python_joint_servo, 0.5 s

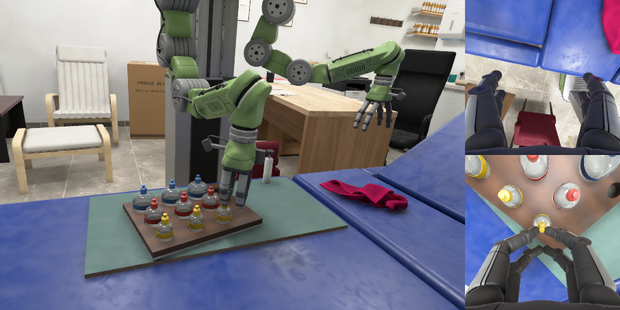R joints 2 1 35 72 123 141 -12, 505 -225 792, -3 -4 -100, -69 72 0, 6, tips 19 -11 147, 18 11 146, -18 8 147, -18 -7 147. L joints 43 -20 79 54 60 -148 108, 376 469 886, 0 0 -100, 0 -100 0, 126, tips 18 74 147, 18 -74 147, -18 -74 147, -18 74 147. Torso joints 681. Base. Camera 1025 -590 1134, -78 53 -34, 53 84 7
right.servo_j([0.043, 0.013, 0.616, 1.254, 2.143, 2.467, -0.209])
right.gripper.move(0.006)
right.move_thumb(0.019, -0.011, 0.147)
right.move_index(0.018, 0.011, 0.146)
right.move_middle(-0.018, 0.008, 0.147)
right.move_ring(-0.018, -0.007, 0.147)
left.servo_j([0.744, -0.352, 1.381, 0.941, 1.054, -2.589, 1.881])
left.gripper.move(0.126)
left.move_thumb(0.018, 0.074, 0.147)
left.move_index(0.018, -0.074, 0.147)
left.move_middle(-0.018, -0.074, 0.147)
left.move_ring(-0.018, 0.074, 0.147)
torso.move(0.681)
base.move(0.000, 0.000, 0.000)

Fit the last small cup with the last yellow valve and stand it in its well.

right.servo_j([0.044, -0.001, 0.644, 1.260, 2.124, 2.498, -0.232])
right.gripper.move(0.038)
right.move_thumb(0.019, -0.027, 0.147)
right.move_index(0.018, 0.027, 0.146)
right.move_middle(-0.018, 0.026, 0.147)
right.move_ring(-0.018, -0.026, 0.147)
